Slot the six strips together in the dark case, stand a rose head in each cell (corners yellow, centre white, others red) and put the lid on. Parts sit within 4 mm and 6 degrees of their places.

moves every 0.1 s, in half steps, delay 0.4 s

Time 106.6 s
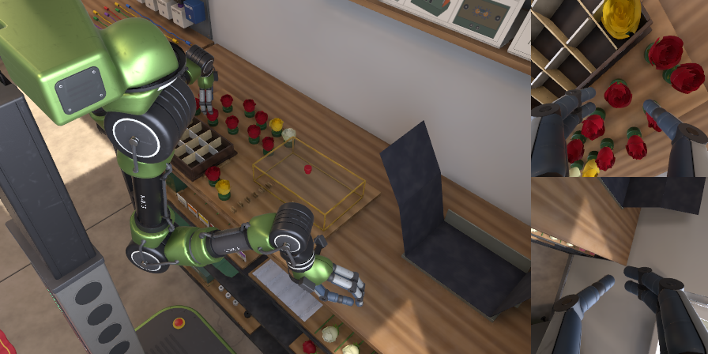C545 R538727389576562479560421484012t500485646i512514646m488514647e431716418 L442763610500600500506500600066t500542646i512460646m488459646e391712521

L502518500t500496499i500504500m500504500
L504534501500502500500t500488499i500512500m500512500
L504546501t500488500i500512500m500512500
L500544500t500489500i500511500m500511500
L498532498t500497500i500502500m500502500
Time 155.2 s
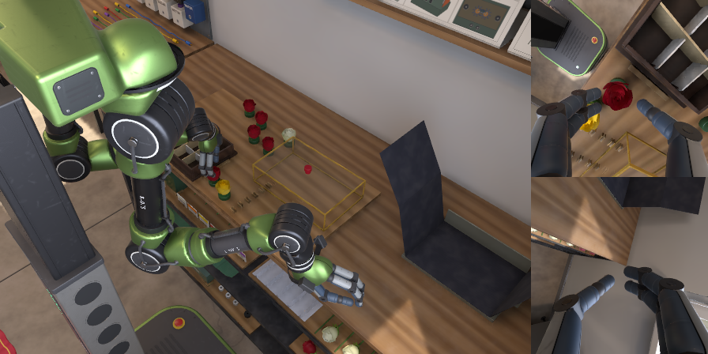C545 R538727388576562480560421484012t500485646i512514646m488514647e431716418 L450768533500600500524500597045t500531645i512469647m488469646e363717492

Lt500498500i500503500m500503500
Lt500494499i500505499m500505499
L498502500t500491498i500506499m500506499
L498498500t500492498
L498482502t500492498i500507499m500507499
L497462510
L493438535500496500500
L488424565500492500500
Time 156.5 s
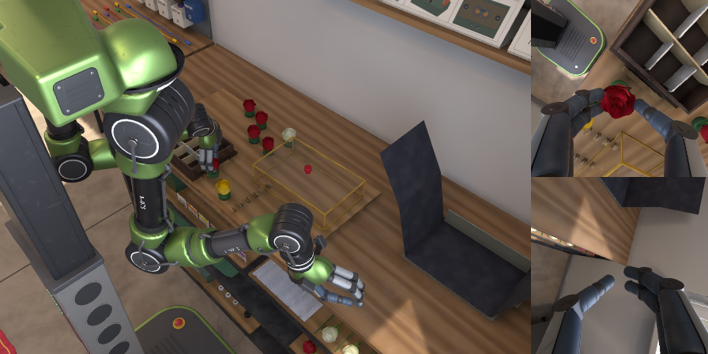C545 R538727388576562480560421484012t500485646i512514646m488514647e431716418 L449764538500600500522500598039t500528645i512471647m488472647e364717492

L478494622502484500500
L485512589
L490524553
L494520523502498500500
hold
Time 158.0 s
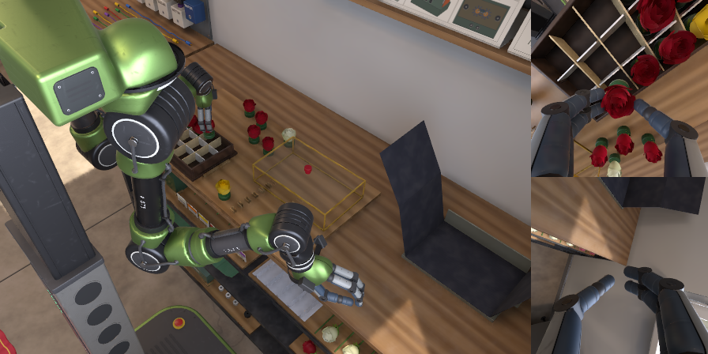C545 R538727389576562479560421484012t500485646i512514646m488514647e431716418 L443761579500600500504500600039t500528645i512472647m488472647e381717502

L498514500
hold
L498502498
hold
hold
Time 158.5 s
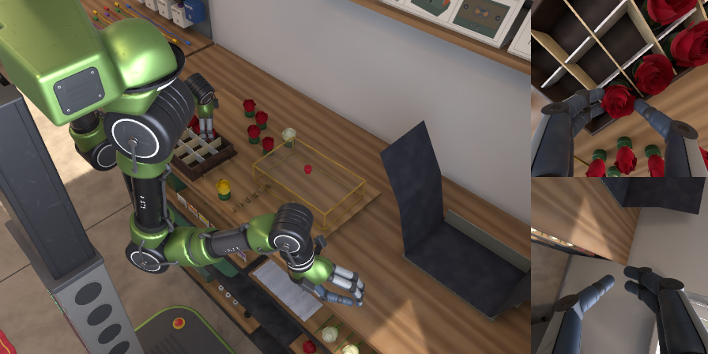C545 R538727389576562479560421484012t500485646i512514646m488514647e431716418 L444769578500600500504500600039t500528645i512472647m488472647e380717501

Lt500496499i500503499m500503499
Lt500499500i500500501m500500501
Lt500501500i500498500m500498500
Lt500503500i500497500m500497500
Lt500504500i500496500m500496500
Lt500508500i500493500m500492500
Lt500511500i500490500m500490500
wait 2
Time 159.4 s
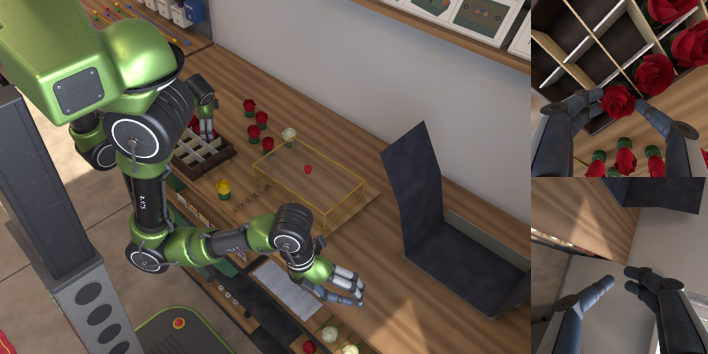C545 R538727389576562479560421484012t500485646i512514646m488514647e431716418 L444770578500600500504500600043t500530645i512470647m488470647e380717501

Li500498500
L498496500
L498492500
L502478500
L510460500500502500500
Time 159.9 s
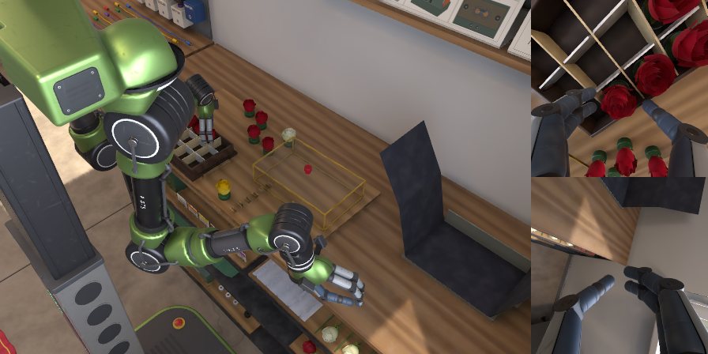C545 R538727389576562479560421484012t500485646i512514646m488514647e431716418 L444770578500600500504500600065t500541645i512459647m488460647e380717501

L533446499500506500500
L565444500500510500500
L603456501500520500500
L635478502500530500500
L656496499500538500500
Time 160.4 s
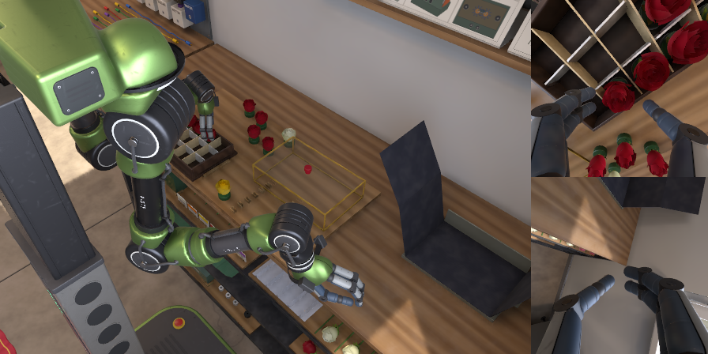C545 R538727389576562479560421484012t500485646i512514646m488514647e431716418 L445766578500600500505500600065t500542645i512459647m488460647e381717502

L664508498500542500500
L666510499500544498500
L666512501500546498500
L660512500500542498500
L646512500500536498500
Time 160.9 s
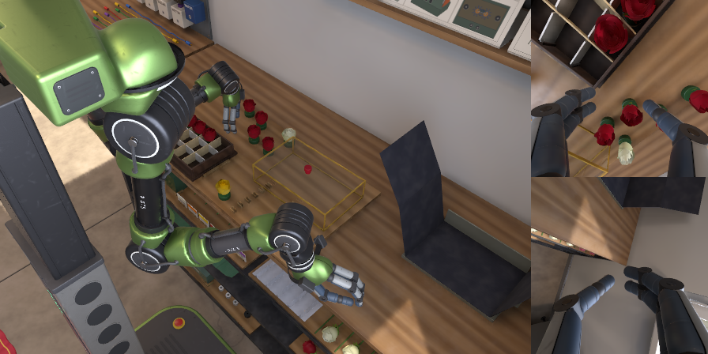C545 R538727389576562479560421484012t500485646i512514646m488514647e431716418 L469760579499600500523500597065t500542645i512459647m488460647e394714510

L619510500501526496500
L587506499501516496500
L553502500501508496500
L524500500500504498500
hold
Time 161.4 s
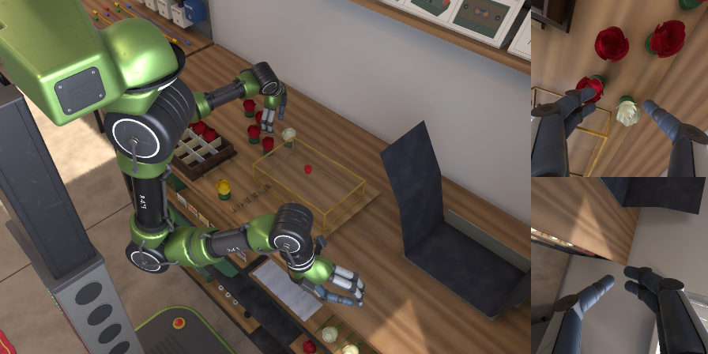C545 R538727389576562480560421484012t500485646i512514646m488514647e431716418 L503763579499600500551501586065t500542645i512459647m488460647e417703520

hold
hold
hold
L498518498t500491501i500508500m500508500
L500534498t500488501i500512500m500512500
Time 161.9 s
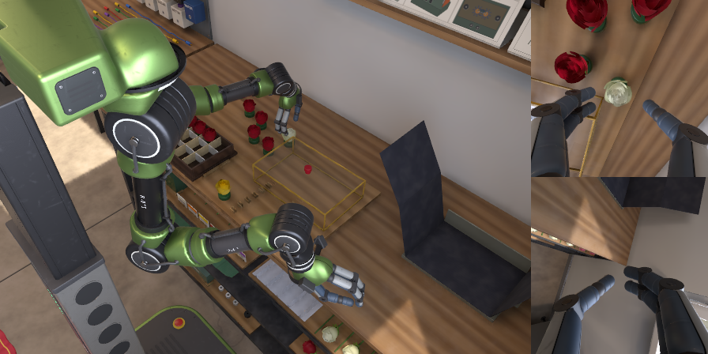C545 R538727388576562480560421484012t500485646i512514646m488514647e431716418 L512763578500600500555500583065t500542645i512459647m488460647e427695523

L501546496t500488500i500512500m500512500
L500544498t500498500i500502500m500501500
L498530498t500495499i500504499m500504499
L498516500t500499500i500501500m500501500
L496506499t500495499i500504499m500504499
Lt500493498i500506499m500506499
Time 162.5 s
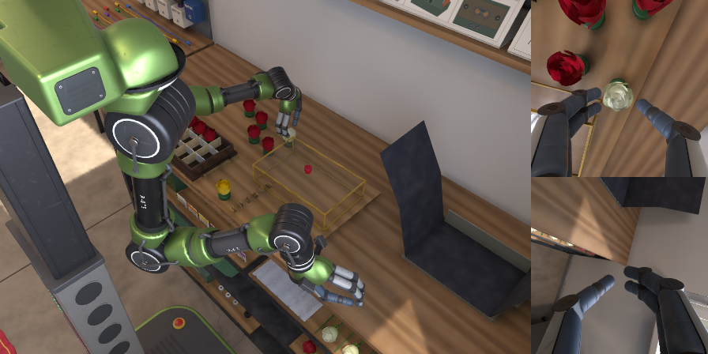C545 R538727388576562480560421484012t500485646i512514646m488514647e431716418 L513768578500600500555500583045t500531646i512469647m488469647e428694524

Lt500491498i500508499m500507499
hold
hold
L498496500
L498480500
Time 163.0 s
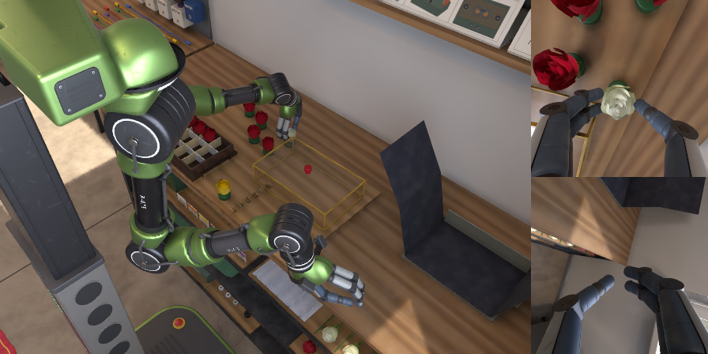C545 R538727388576562480560421484012t500485646i512514646m488514647e431716418 L513772578500600500555500583040t500528645i512471646m488471646e429693524

L496460499
L488432500
L472412500500498500500
L439412499500494500500
L405424498500488500500
L373450499500482500500
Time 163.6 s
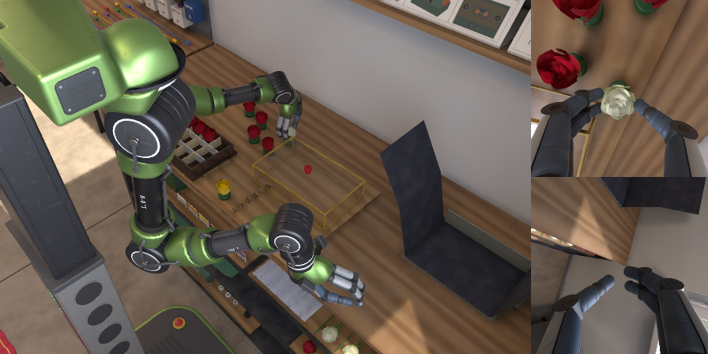C545 R538727389576562479560421484012t500485646i512514646m488514647e431716418 L513770578500600500555500583040t500528645i512471647m488472646e428694524

L352468500500476500500
L342482501498472502500
L340488500498468502500
L340490498498466502500
L340492498500466502500
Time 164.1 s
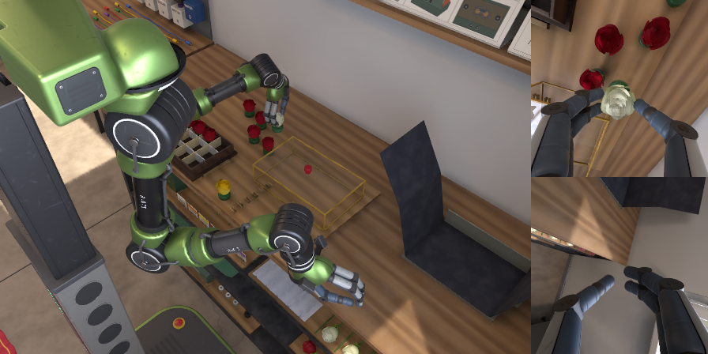C545 R538727388576562480560421484012t500485646i512514646m488514647e431716418 L500754578501600501551499586040t500528645i512471647m488472647e415704519

L339492498500466502500
L338492500500466502500
L338494500500468502500
L342498499500472502500
L359512499500478502500
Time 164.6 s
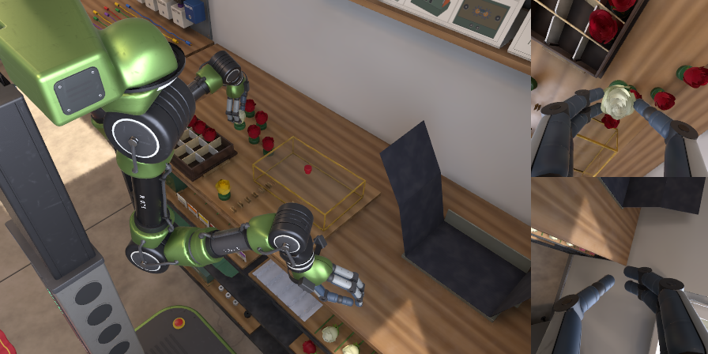C545 R538727389576562479560421484012t500485646i512514646m488514647e431716418 L467751579501600500530500595040t500528645i512471647m488472647e394714510

L381528498500484502500
L417538500500490502500
L452540499
L478528499
L492516499502498500500
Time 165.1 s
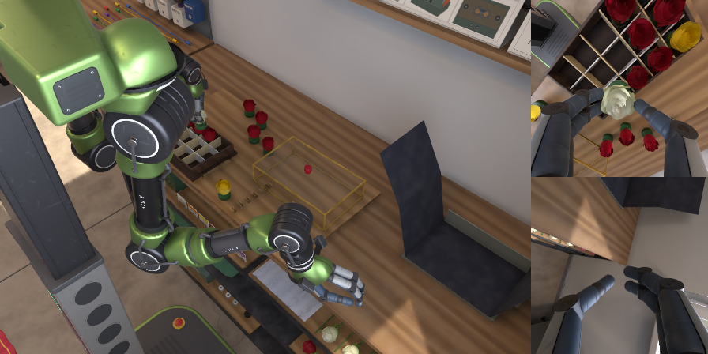C545 R538727389576562480560421484012t500485646i512514646m488514647e431716418 L434750579501600500509500600040t500528645i512471647m488472647e377717499

hold
L498500498
hold
hold
hold
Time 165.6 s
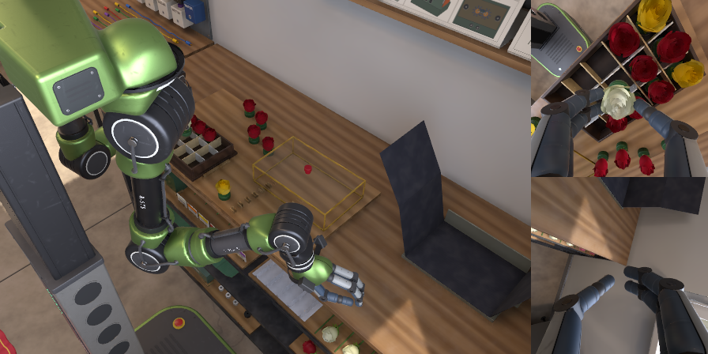C545 R538727389576562479560421484012t500485646i512514646m488514647e431716418 L423757579500600500505500600040t500528645i512471647m488472647e372717493

L498516500
L498534500
L498548500
L498552500
L498546500500500500500
L498536500
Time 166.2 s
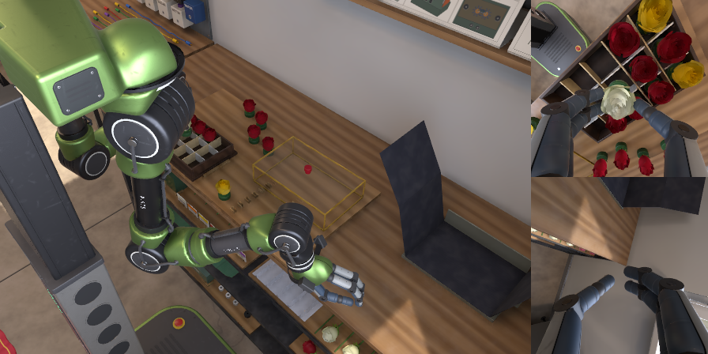C545 R538727389576562479560421484012t500485646i512514646m488514647e431716418 L423758579500600501504499600040t500528645i512471647m488472647e372717493

L498522500
L498512500
L498506498
hold
hold
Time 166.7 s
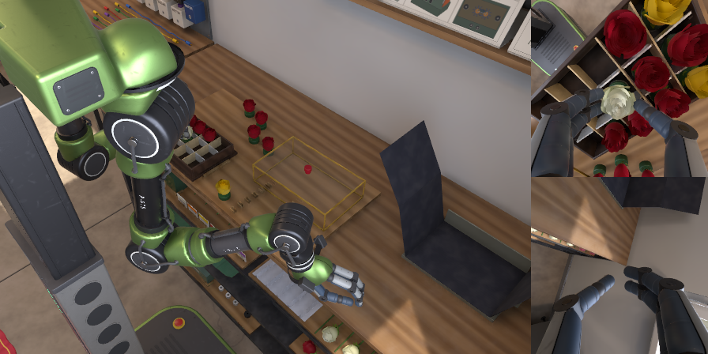C545 R538727389576562479560421484012t500485646i512514646m488514647e431716418 L423768579500600500504500600040t500528645i512471647m488472647e371717492

hold
Lt500493499i500508498m500507499
Lt500495499i500506498m500505499
Lt500498500i500502500m500502500
Lt500500499i500499500m500499500
Lt500502500i500497500m500497500
